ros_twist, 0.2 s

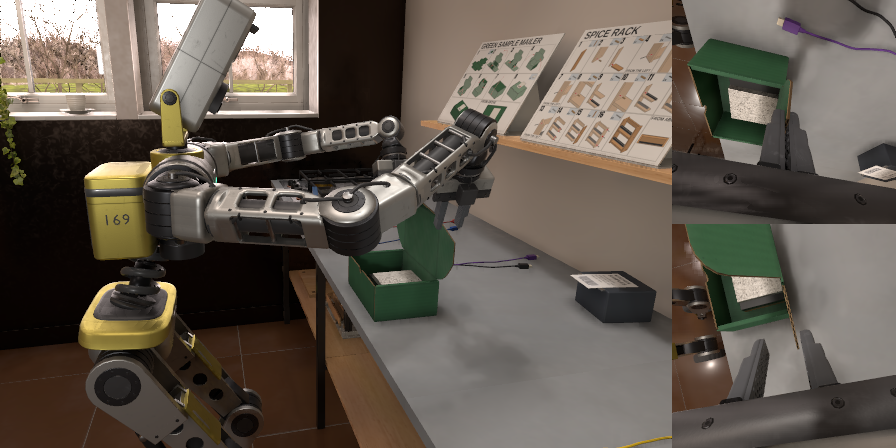R 564 -162 235, 3 43 -90, 100 0 4, 33. L 569 151 185, 1 -42 -91, 100 2 0, 2. Base. Camera 141 -1064 511, 20 94 -28, 98 -21 1

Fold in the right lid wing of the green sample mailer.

right_twist: {linear: {x: 0.034, y: 0.057, z: -0.152}, angular: {x: -0.02, y: 0.16, z: 0.08}}
right_gripper: {position: 0.025}
left_twist: {linear: {x: 0.000, y: 0.000, z: 0.000}, angular: {x: 0.00, y: 0.00, z: 0.00}}
left_gripper: {position: 0.000}
cmd_vel: {linear: {x: 0.000, y: 0.000}, angular: {z: 0.00}}
